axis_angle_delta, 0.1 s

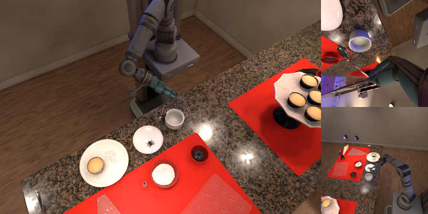R 438 -221 176, 95 32 -3, -24 63 -74, 0, tips 13 34 105, 19 43 106, 4 45 105. Camera 786 -526 821, -44 30 -85, 55 84 2

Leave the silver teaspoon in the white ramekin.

position: -1.2 5.2 -1.9; rotation: -0.45 -0.03 0.89 12.9; gripper: 0.1; thumb: 0.2 1.9 -0.8; index: -0.3 -1.3 -0.6; middle: 0.0 -0.5 -0.3
